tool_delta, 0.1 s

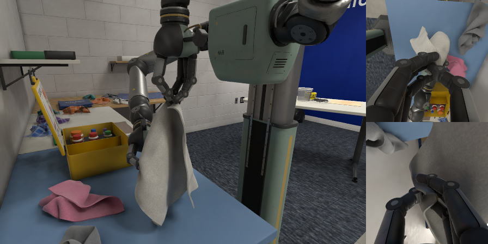R -86 249 461, 23 30 -93, 97 0 24, 0, tips 0 -8 145, 23 -9 142, 0 8 149, -23 -8 143. L -17 74 463, 0 100 -1, -86 0 -51, 0, tips 0 10 145, 23 11 141, 0 -6 148, -23 10 142. Base. Camera 412, 0 28 96, 100 -1 0

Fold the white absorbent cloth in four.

R500500498500501500500t500520488i500499499m500482492r500498499 L501499500t500480489i500500500m500518493r500501500 B500500500
